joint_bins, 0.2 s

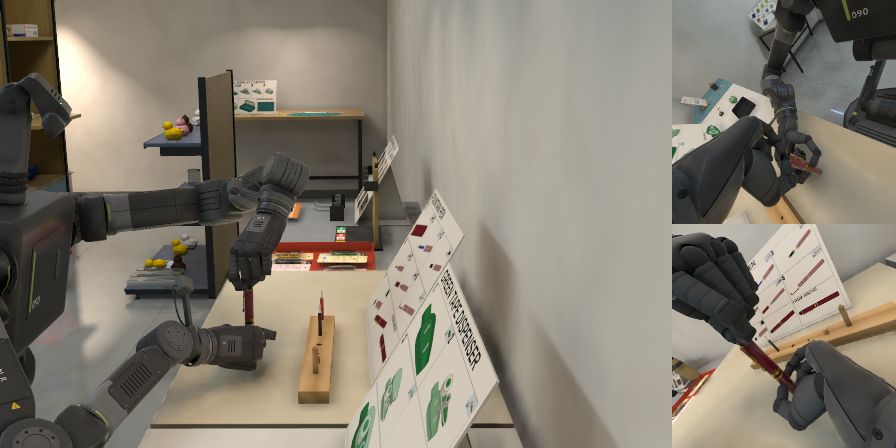R joints 51 42 -60 125 -160 35 -61, 472 26 50, 5 95 -29, 100 -7 -3, 2, tips 17 34 106, 19 58 107, 7 45 63, -10 43 56, -22 41 51. L joints 101 23 -72 82 120 -87 -53, 474 10 139, -1 -1 -100, 44 90 -1, 3, tips 19 -34 106, 18 -59 109, 7 -45 63, -10 -42 56, -22 -41 51. Torso joints 175. Base. Camera 672 -1421 582, -3 98 -22, 100 3 -1

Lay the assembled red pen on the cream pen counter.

128 128 128 128 128 128 128 0 128 128 128 128 128 128 128 128 128 128 128 128 128 128 128 128 129 128 128 128 129 130 15 128 130 129 128 127 128 128 128 128 128 128 128 128 128 128 128 128 128 128
